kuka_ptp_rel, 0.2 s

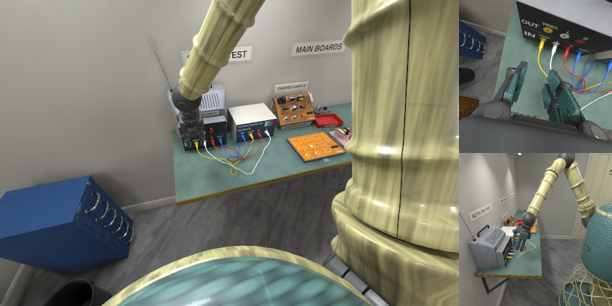R joints 151 5 23 120 -54 -27 69, 676 -72 165, 30 -3 -95, -10 -100 0, 40. Torso joints 543. Camera 126 -27 614, 67 -24 -70, -34 -94 0

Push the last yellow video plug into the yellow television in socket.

PTP_REL {A1 0.75, A2 -0.74, A3 -0.30, A4 0.55, A5 -0.20, A6 0.64, A7 0.64}
